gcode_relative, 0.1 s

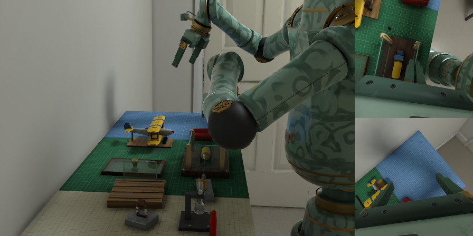R 452 -427 235, 41 -20 -89, -44 -90 -1, 110. L 323 -25 89, -1 -41 -91, -100 1 0, 2. Base. Camera 363 1137 429, 7 -97 -25, -100 -7 1

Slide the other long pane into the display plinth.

T2 G91 G1 X-0.4 Y0.3 Z-2.3 A0.0 B0.0 C0.0 S0.2
